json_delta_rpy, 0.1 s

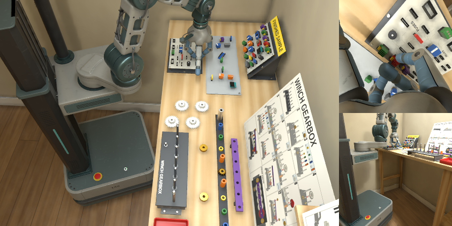R 509 -18 838, 0 0 -100, 35 94 0, 84, tips 0 -126 136, 14 0 156, 0 -23 109, -14 0 156. Base. Camera 113 -912 1725, 17 57 -81, 96 -29 -1

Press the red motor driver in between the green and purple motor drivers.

{}
